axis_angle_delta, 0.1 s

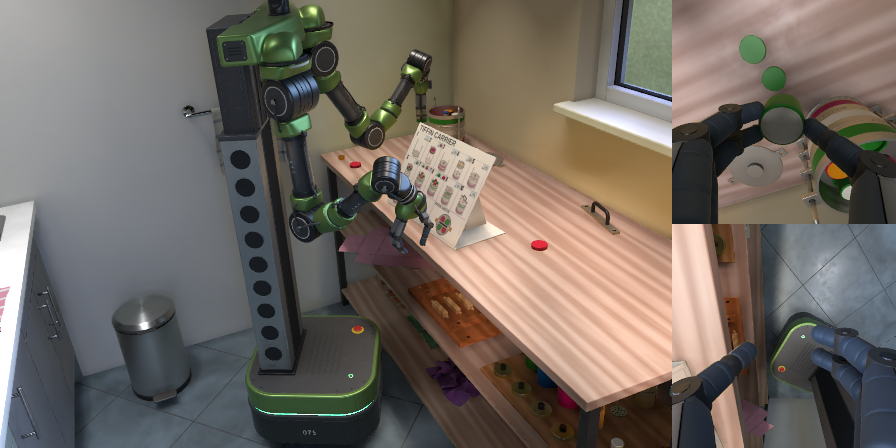R 395 -337 901, -1 0 -100, -83 -56 1, 48, tips 0 -33 146, 12 32 146, -12 32 147. L 420 615 964, -1 -1 -100, 4 100 -1, 32, tips 0 25 145, 12 -25 147, -12 -24 146. Base. Camera 452 -1870 1762, -15 88 -45, 99 12 -9

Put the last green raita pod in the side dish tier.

right position: 0.0 0.0 0.0; gripper: 4.9; thumb: 0.0 0.0 0.0; index: 0.0 0.0 0.0; middle: 0.0 0.0 0.0
left position: 2.7 6.1 1.4; rotation: 0.25 -0.29 -0.92 1.6; gripper: 1.8; thumb: 0.0 -1.5 -0.5; index: 0.0 1.4 -0.4; middle: 0.0 1.2 -0.3
base: 0.0 0.0 0.0
